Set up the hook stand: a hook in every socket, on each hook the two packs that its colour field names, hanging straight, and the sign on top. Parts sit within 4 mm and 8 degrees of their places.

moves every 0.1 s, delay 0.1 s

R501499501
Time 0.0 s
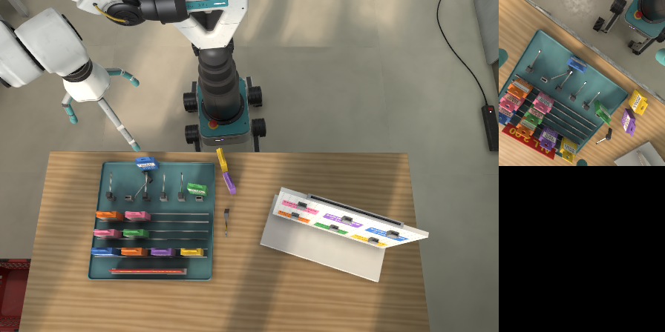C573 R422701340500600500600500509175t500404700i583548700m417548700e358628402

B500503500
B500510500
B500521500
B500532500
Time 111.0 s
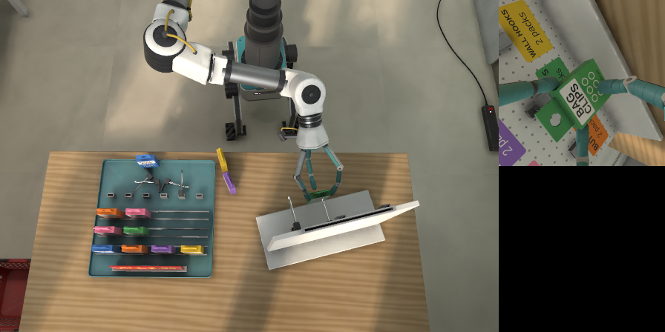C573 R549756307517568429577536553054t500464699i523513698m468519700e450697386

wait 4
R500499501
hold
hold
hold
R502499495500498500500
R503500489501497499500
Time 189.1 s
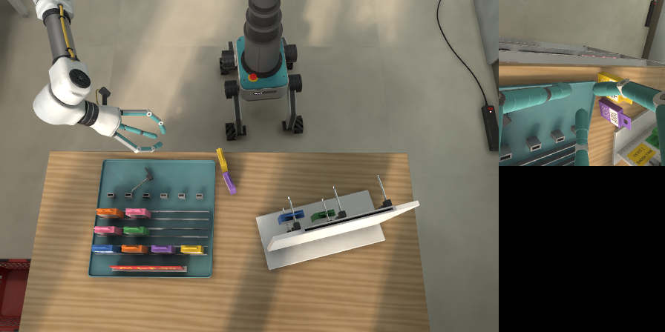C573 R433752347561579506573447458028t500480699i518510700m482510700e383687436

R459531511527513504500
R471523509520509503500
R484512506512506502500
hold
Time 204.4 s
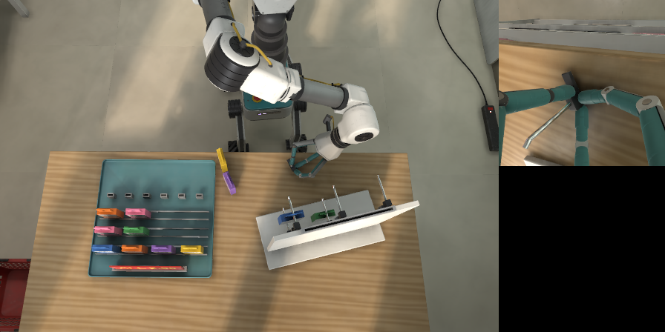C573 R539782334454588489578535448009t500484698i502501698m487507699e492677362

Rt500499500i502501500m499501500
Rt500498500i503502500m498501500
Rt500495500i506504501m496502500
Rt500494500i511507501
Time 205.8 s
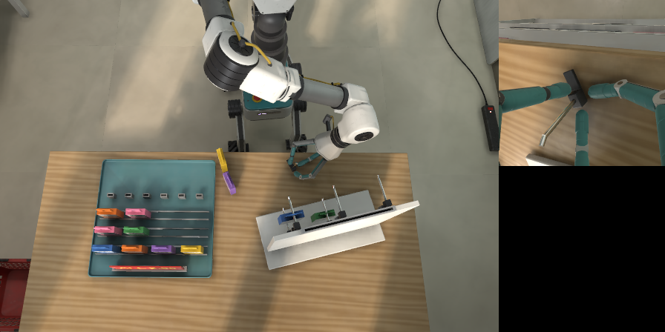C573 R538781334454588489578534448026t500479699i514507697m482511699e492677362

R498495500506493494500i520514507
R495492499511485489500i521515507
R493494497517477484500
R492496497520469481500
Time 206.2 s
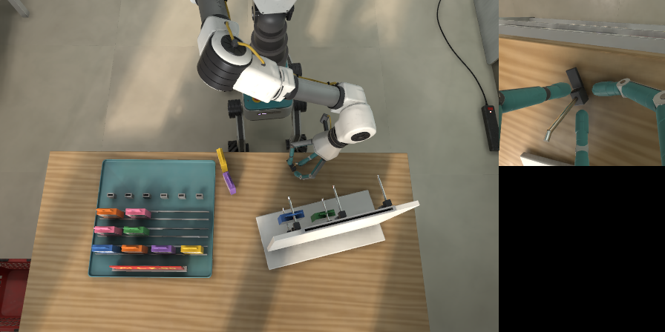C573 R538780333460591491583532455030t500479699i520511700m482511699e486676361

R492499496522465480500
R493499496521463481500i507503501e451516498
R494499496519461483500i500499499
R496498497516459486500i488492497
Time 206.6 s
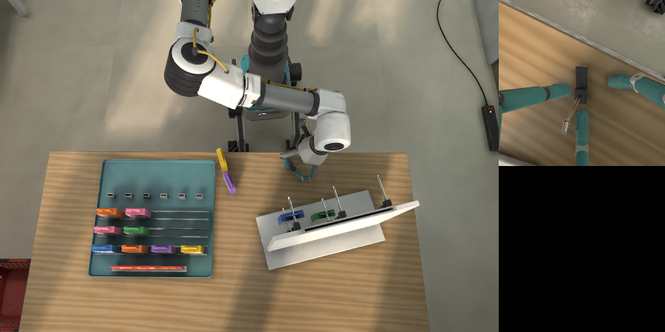C573 R537780333482598503598518496042t500479699i534521704m482511699e467679359

R498498498512457489500i486491496
R499499499508455492500i489492497e493513499
R500499500505454493500i494496499
R500499501504454494500
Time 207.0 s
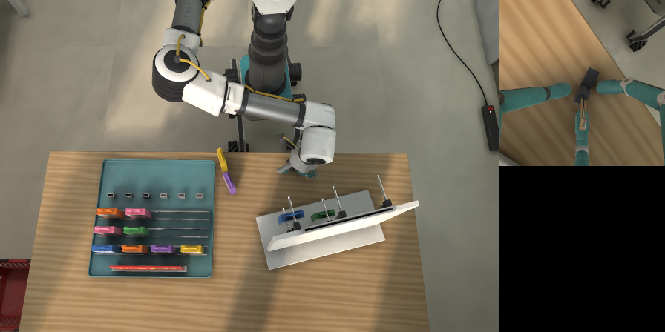C573 R536780332493599513589501545031t500479699i520512700m482511699e460685359

R501499501504454494500e497508500
R501499501503453494500
R501499501503453494500
R501499502503453493500e497506500
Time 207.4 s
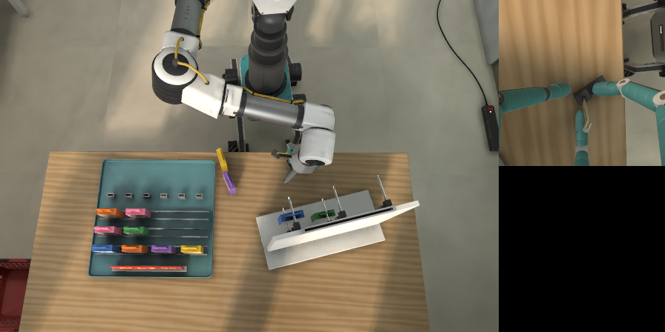C573 R536780332493599514553492584029t500479699i518510700m482511699e459687359

R501499501503454494500
R501499501503455494500
R501501501503456494500
R501502501503460495500
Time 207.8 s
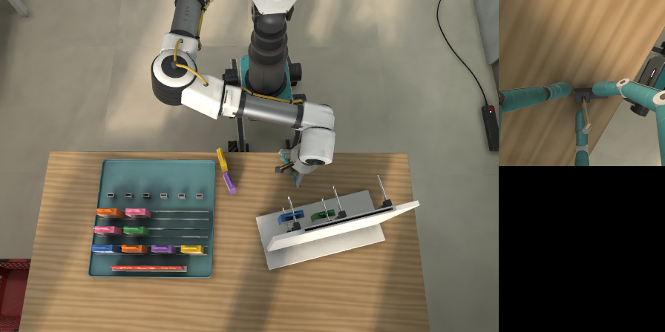C573 R536780332493599513494486599029t500479699i518510700m482511699e459690359

R500504501503466495500e501507499
R500504501502476497500
R501502501501487498500
hold
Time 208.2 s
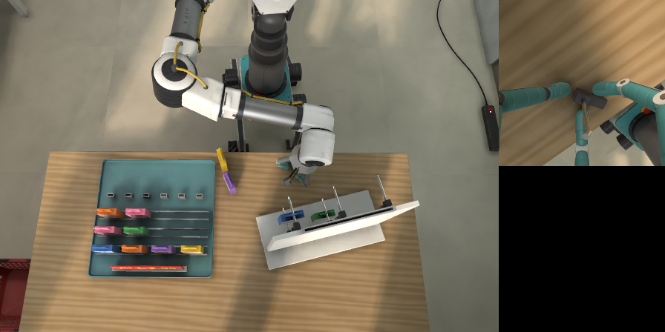C573 R536781332493599514460484590029t500479699i518510700m482511699e459691359

hold
hold
Rt500502500i497498500m502499500
Rt500504500i495497500m504498500
Rt500504500i495497500m504498500
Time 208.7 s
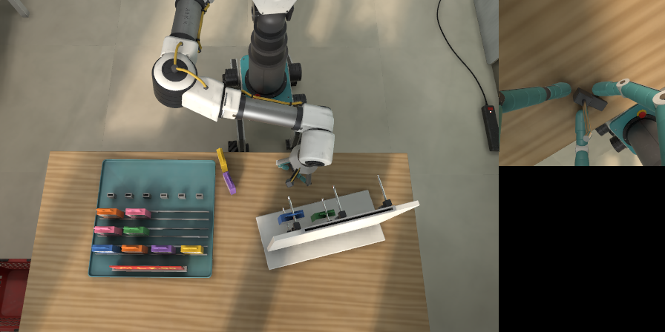C573 R536781332493599514456484588026t500480699i516509700m483510699e459691359

Rt500504500i495497500m504498500
Rt500504500i495497500m504498500
Rt500504500i495497500m504497500
Rt500504500i499500499m499500500
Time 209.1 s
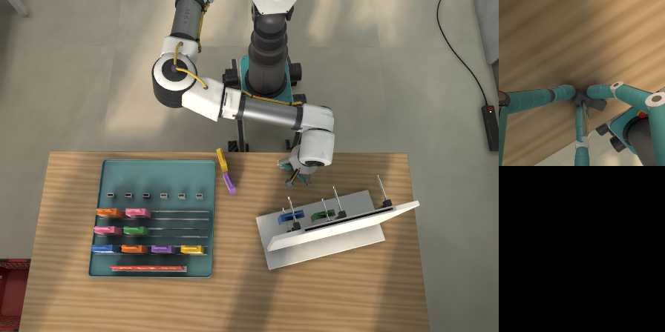C573 R536781332493599514456484588016t500485699i511506700m486508700e459691359

Rt500502499i495498498m504498498
Rt500507497i488494495m512494495
Rt500510496i482490493m519490493
Rt500511496i481490492m519491493
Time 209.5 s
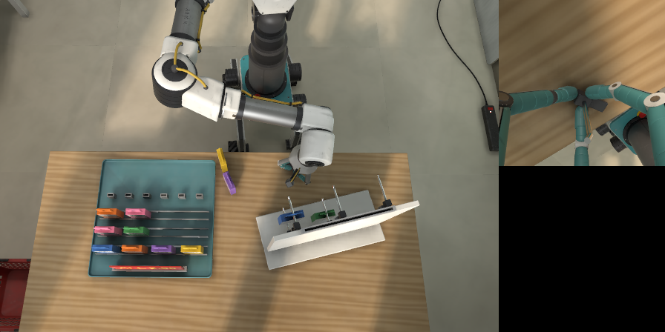C573 R536781332493599514456484588012t500488699i510505699m487507699e459691359

Ri481492492
hold
Ri481494492
Rt500509497
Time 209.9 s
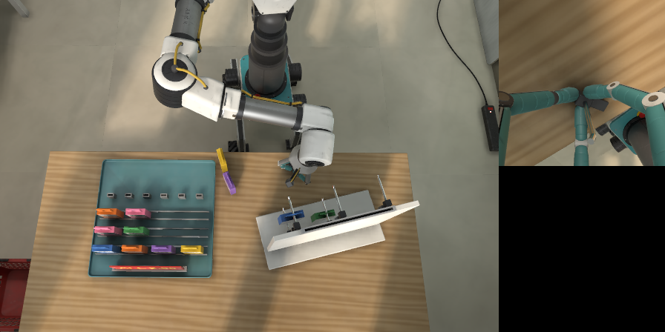C573 R536781332493599514456484588010t500490698i510503699m488506699e459691359

hold
hold
R500487501
R502475500498500500500i480495492m519493493
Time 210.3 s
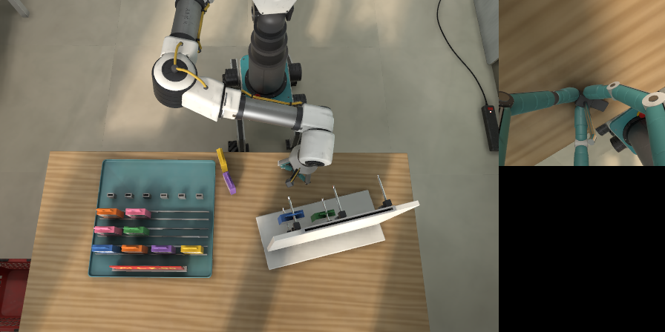C573 R536781332493599514456484588010t500490698i509503699m488506699e459691359

R508463497488501497500
R515460495477504494500
R522464491467506491500
R527470490461507488500e486482505
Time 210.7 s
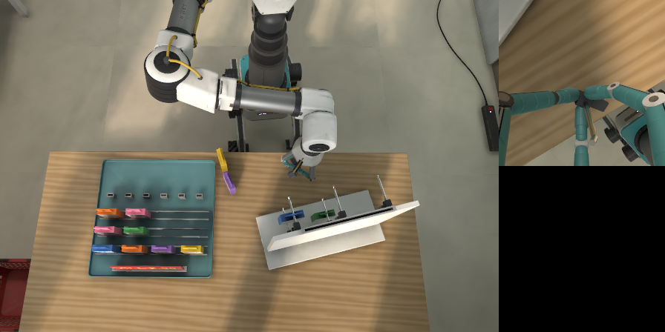C573 R539770329497600498458501591009t500491698i509504699m488506699e456686360

R530475488458507486500
R532477488457506484500
R532478488457506483500t500507498i480496493m519494493
R533479487457505482500
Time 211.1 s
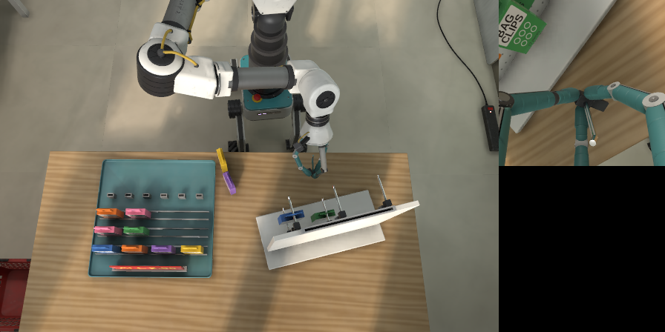C573 R549761321509587451469549582009t500491698i509504699m488507699e453681361

R533480485457505481500
R533480484457504480500
R533481483457503479500
R532482482457502479500
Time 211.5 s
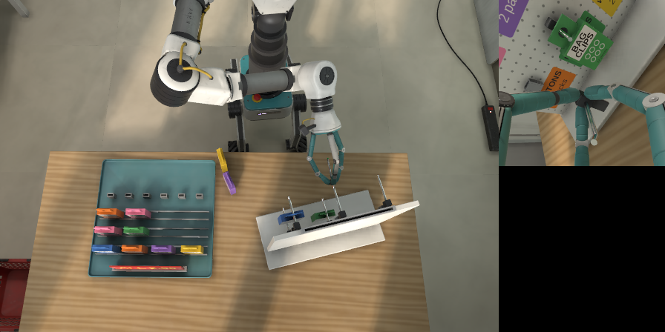C573 R562751312521544413491590543010t500491698i509505699m488507699e462694358

R532483480456501479500
R533484479457500480500
R531487477462499482500t500506498i479496492e534553507
R528490475469498485500e525553510
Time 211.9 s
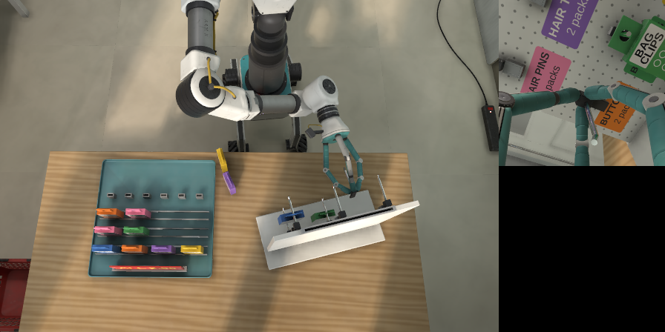C573 R572743305524499403511599502010t500491698i509505699m488507699e472706358

R519497473480498490500e515541509
R512501473t500505498m520494493
R506502481496499499500
hold
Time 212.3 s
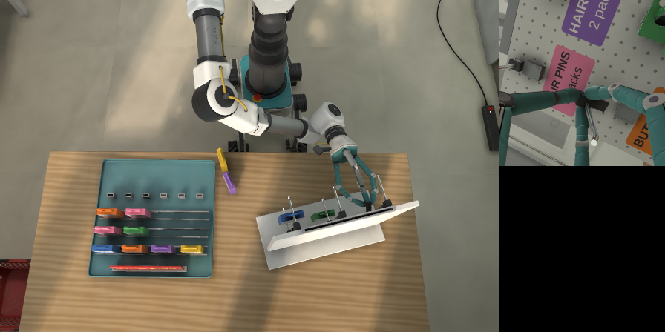C573 R578741296524475406522595480010t500491698i509505699m488507699e479720361

hold
Rt500504499i478496492
hold
hold
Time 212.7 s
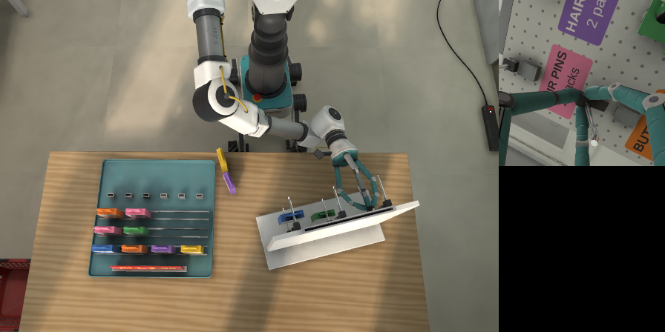C573 R578741295525474407522595479010t500491698i509505699m488507699e480720361

R501500501501500499500
R501501500503500498500
R502503499505500497500
R502503498506500497500m521494492
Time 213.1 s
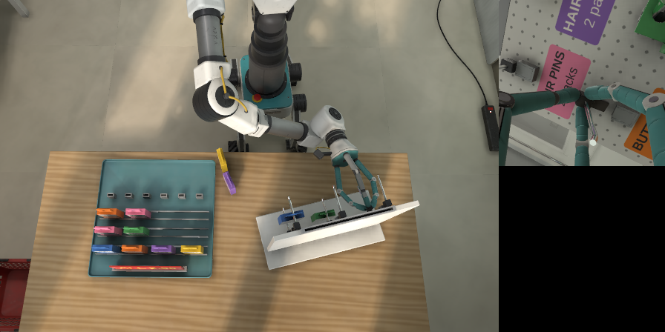C573 R578742294525476406523595481010t500491698i509505699m488507699e480720361

R502504499
R501503501t500504499
R500502502
R499501503
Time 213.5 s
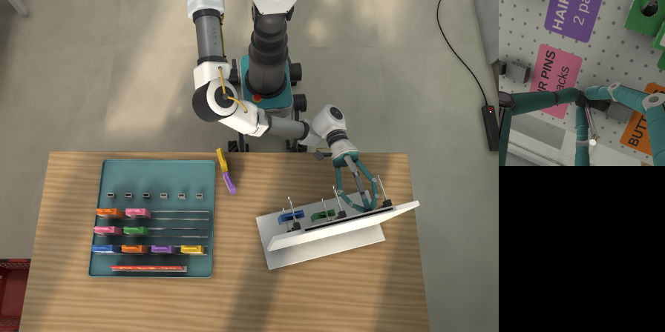C573 R579744294524480405525596486010t500491698i509505699m488507699e479721361

hold
R499500503501500501500m521495492
R501498502504501503500
R502496500508502507500
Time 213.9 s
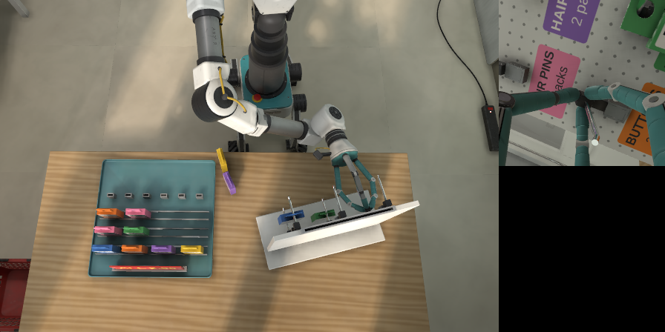C573 R578744294524480405525596486010t500491698i509505699m488508699e479722361

R504493498512502510500
R505493497515502513500t500503499
R505493496516502513500e499476495
R505494496516502513500e501475496
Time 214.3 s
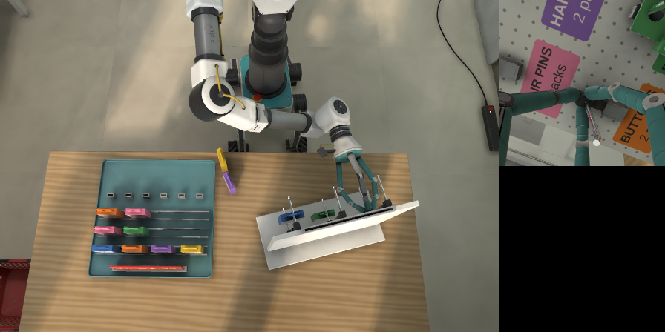C573 R579744293523496403514599500010t500491698i509505699m488508699e477717360

R505495496515502512500
R505497496514501510500
R504499497511500507500
R503502498507500505500
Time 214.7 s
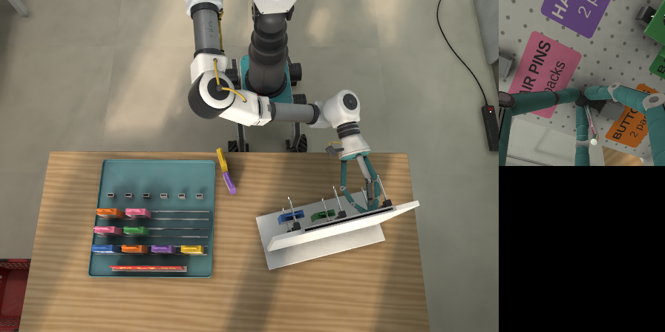C573 R580744291521516403501599517010t500491698i509505699m488508699e478709359

R502504500
R501505501500500501500
R501506502
R501506502498500499500
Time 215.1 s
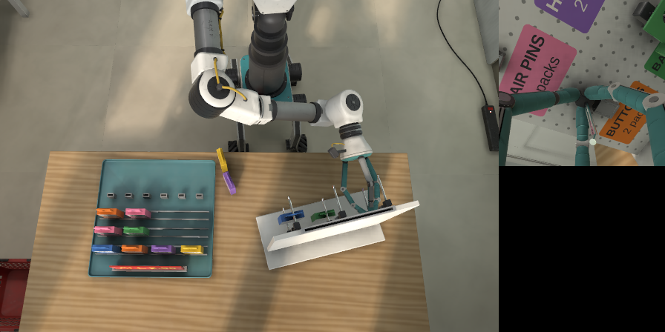C573 R581746291520521404498598521010t500491698i509505699m488508699e478708359

R501505502
hold
R501501501
hold
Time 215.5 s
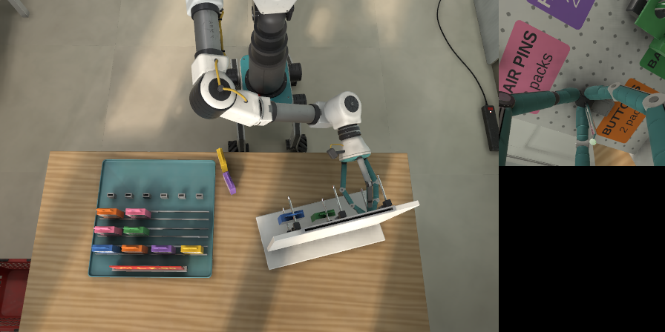C573 R581748291520519404499598519010t500491698i509505699m488508699e479710359

hold
hold
Rt500502500i485497495m515496495
Rt500501500i495499499m504499499
Rt500499500i501500500m499500500
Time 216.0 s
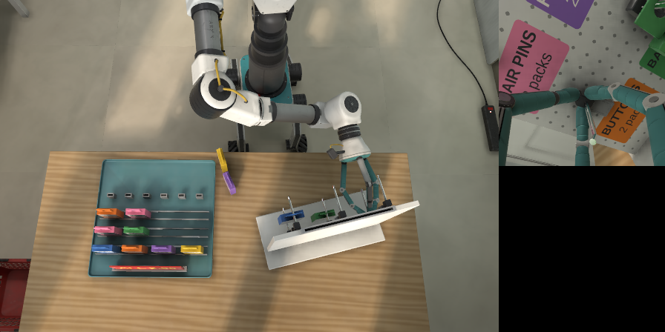C573 R581748291520519404499598519010t500490699i510505700m488508699e479710359

Ri501501500m499501500
Rt500498500i501501500m499501500
Rt500497500i501502500m498501500
hold
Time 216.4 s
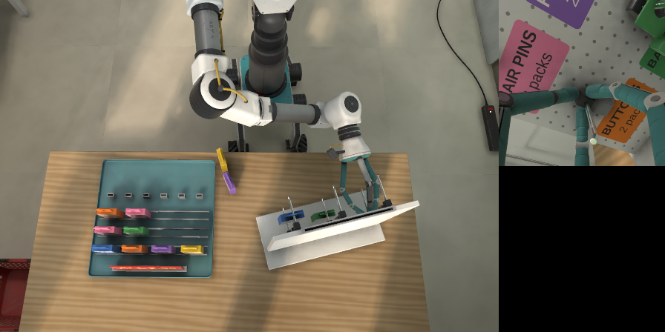C573 R581748291520519404499598519014t500489698i512506700m486509699e479710359

hold
Rt500498501i503501500m501500500
Rt500498501m501499500
Rt500498501
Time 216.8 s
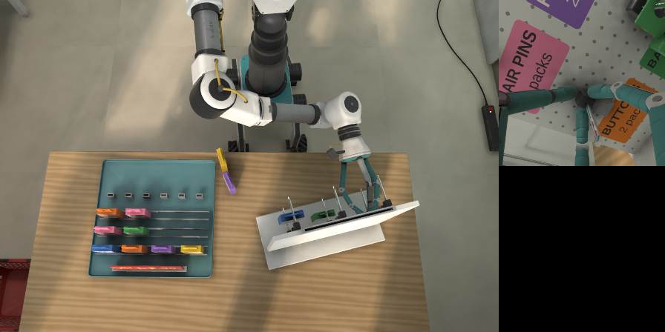C573 R581748291520519404499598519019t500486699i514508700m485509699e479710359

Rt500498500i500501499
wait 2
R500498503t500499500i501500500m499500500
R498492509t500494500i506503500m494503500
R495485518t500488500i511506500m490506500
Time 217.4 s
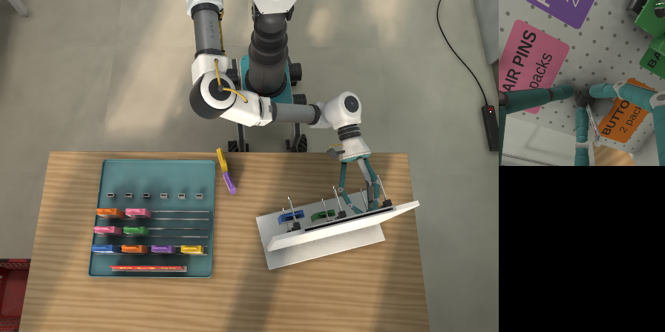C573 R581748291520519404499598519021t500483699i514509699m485508699e479710359

R484474528503500500500t500484500i514508500m487508500
R471467535507501501500t500483500i515509500m485509500e469479497
R454462535512501501500t500486500i512507500m487507500e452472498
R441462532516501501500t500492500e439469502
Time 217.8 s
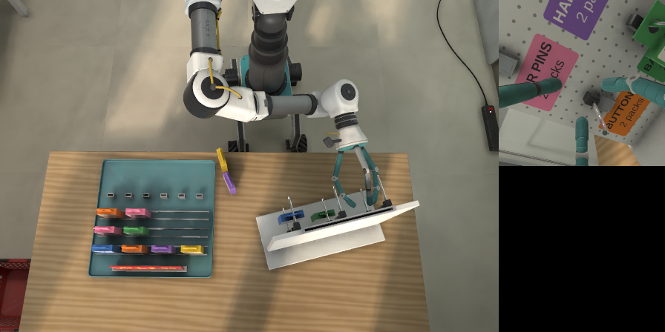C573 R576741299520522405499597522056t500465699i530517699m471517700e473706358

R432465527518502501500e430470507
R429467525519503500500e428472512
R428471522519504499500e427475518
R427474520519505497500
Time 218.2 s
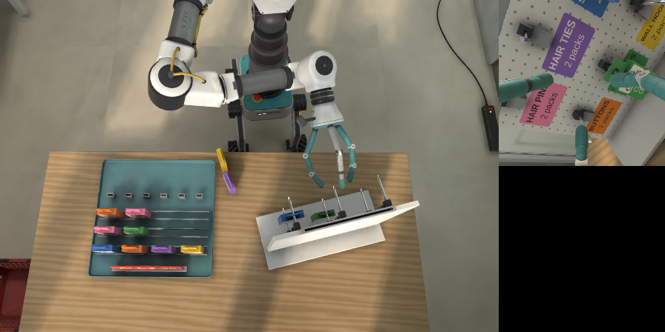C573 R554731309519540411499591541072t500457699i536521699m463521699e451696360

R425479516519507495500
R423483514518508493500
R422488511517510491500
R422492508517511490500
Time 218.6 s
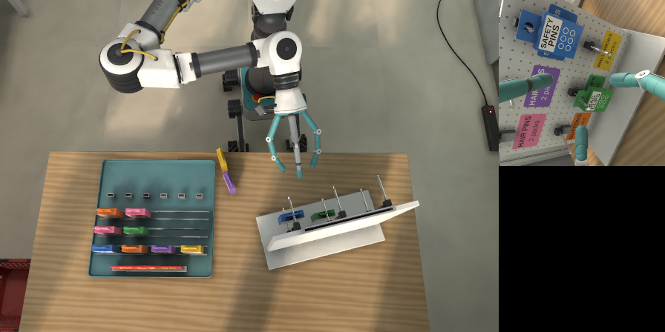C573 R528724315516558420507580560073t500457699i537521699m463521699e426690370

R421496506516513489500
R421499504515513489500e438500559
R421503502513514489500e443503562
R421506500511514488500e448505566
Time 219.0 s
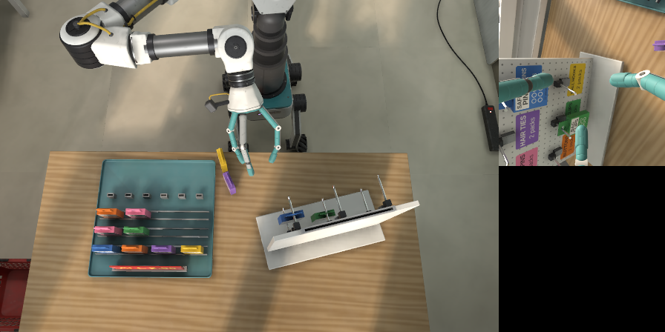C573 R498724318514571431528564572073t500457699i537521699m463521699e399690393

R421510499509515488500
R422514497508515488500
R423517496507515488500
R424520494506515488500
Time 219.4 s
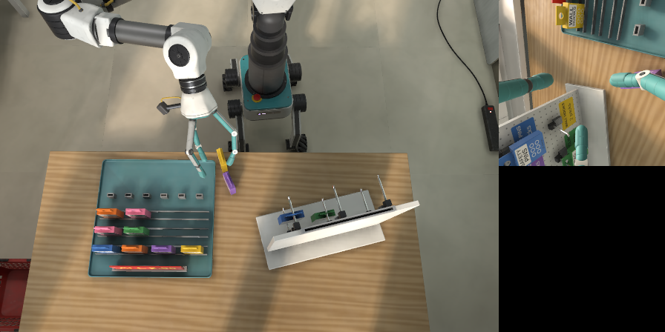C573 R474728318514576437546552572073t500457699i537521699m463521699e387692409

R424523493504515488500
R424525493503515488500
R425527492502515488500
R426528492502515488500
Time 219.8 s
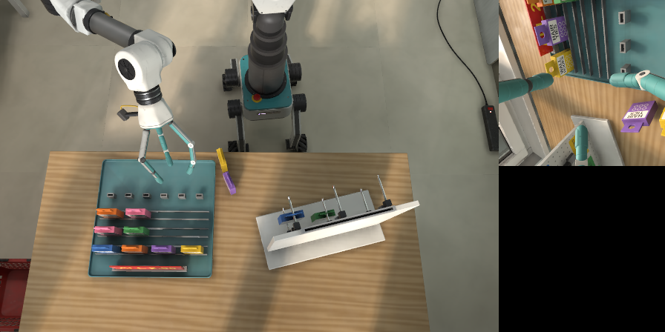C573 R445737316515578439567538564073t500457699i537521699m463521699e378695434

R427531491501515487500
R427532491501515487500
R428534491500515487500
R430535491499514488500e498502518
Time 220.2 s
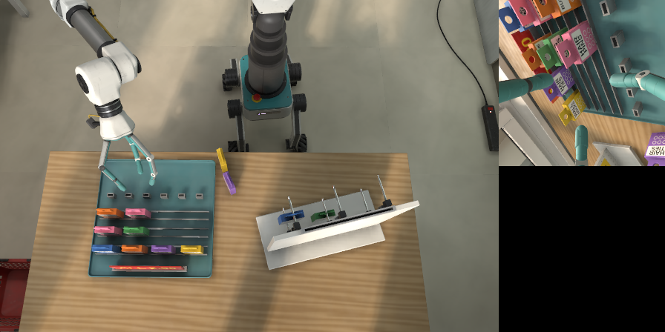C573 R419748312516577438582525552073t500457699i537521699m463521699e377695445

R438537489499513489500e498503509
R449536487499511491500e499504498
R469534485499508494500e501503488
R487530485e503504483
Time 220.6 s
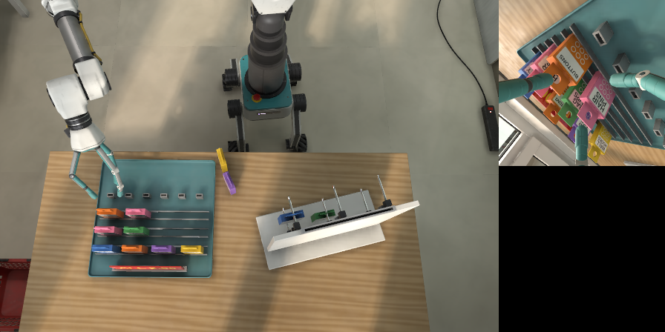C573 R399760308517574435591514539073t500457699i537521699m463521699e376696446

R499520489
hold
hold
hold
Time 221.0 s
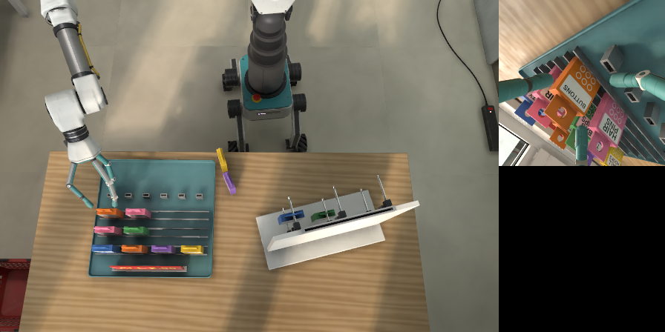C573 R397767304516573434592512537073t500457699i537521699m463521699e377697443

hold
hold
R502498501
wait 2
R504504496
R506509492500499500500
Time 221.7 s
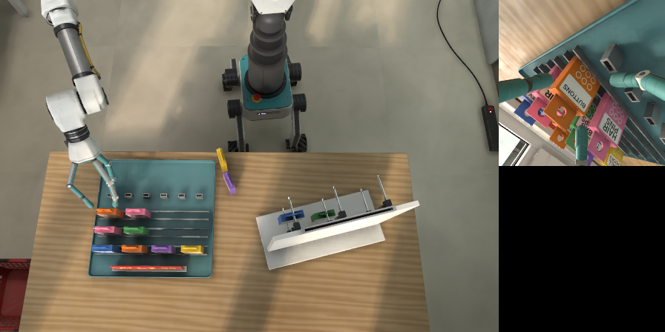C573 R397767304516573434592513537073t500457699i537521699m463521699e377697443

R506513489
R504513489
R504508493
hold
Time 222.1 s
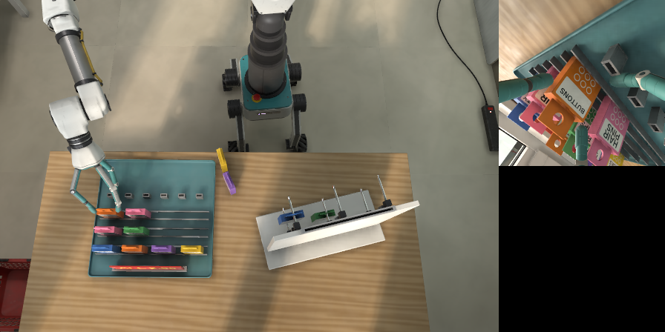C573 R398771301517573434592513538073t500457699i537521699m463521699e377698439

hold
hold
Rt500503500i498499500m503499500
Rt500508500i493496500m507496500
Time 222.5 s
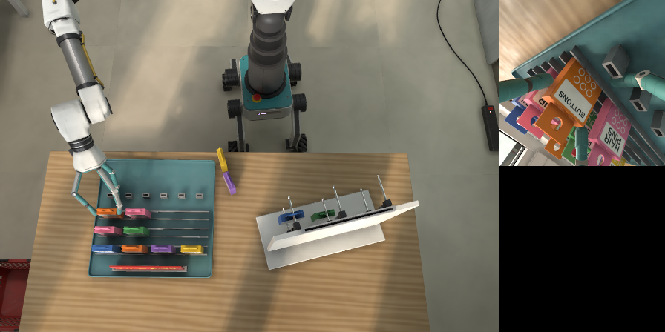C573 R399772300517573434592513537072t500457699i537521699m463521699e378698438

Rt500505500i496498500m504498500
Rt500499500i496498500m500499500
Rt500501500i499499500m502498500
Rt500507499i493496499m508495499
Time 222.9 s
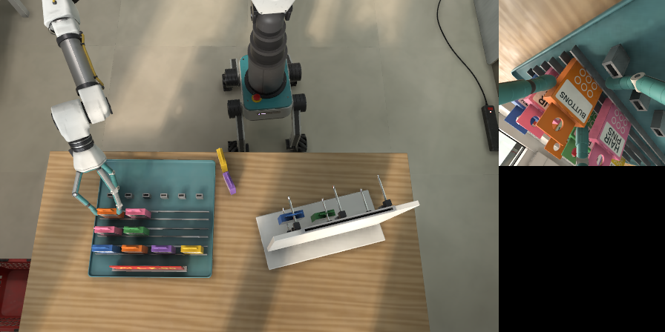C573 R399772300517573434592513537064t500460700i531518699m466520700e378698438

R501497501t500509499i493496499m509495499
R501488501i493496499m508494498
R502477503501500500500t500507499m508492498
R509462512504499501500m507491498
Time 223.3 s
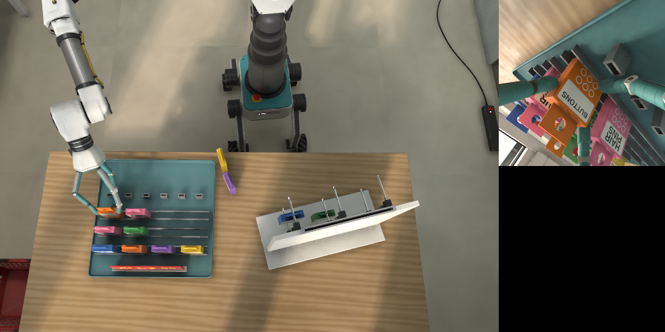C573 R399771300517573434592513537055t500463699i524514698m469521699e378698438

R517453525507497502500
R526450539511495504500
R533452548514493505500
R540455552516492505500
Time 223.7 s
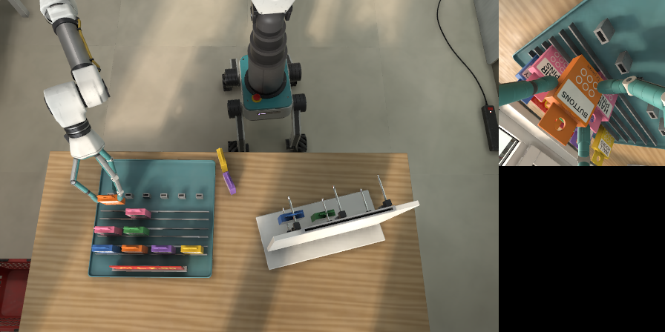C573 R404756309517579441590512542054t500463699i523513698m469521699e377696442

R545457552517492505500m506490499
R551458549515493505500
R557460545514494505500
R562464540512495504500
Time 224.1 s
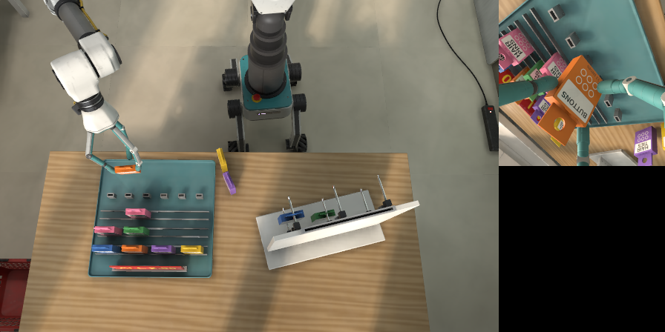C573 R419743326516589457586509551054t500463699i523513698m468520700e377695443

R567466535510496504500
R571469529508496503500
R574472525507497502500
R576477521506497502500
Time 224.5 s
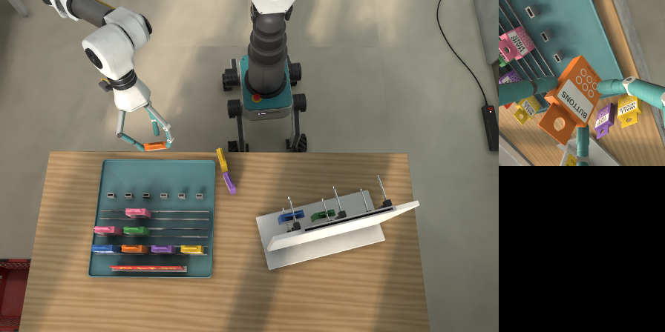C573 R441732338514594468583507555055t500463699i523513698m468520700e379693433

R577482517
R579489513502497500500e523478450
R580494509e527474452
R580499505499498499500
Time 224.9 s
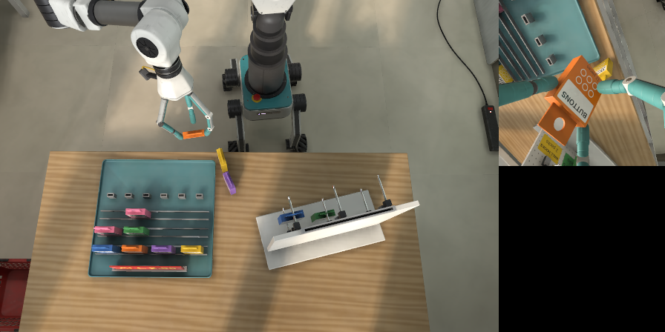C573 R467727343513595472581506558055t500463699i523513698m468520700e386690413

R581504502498498498500
R581509498497498498500
R580513495496498497500e544499449
R579515493494498497500e545501453
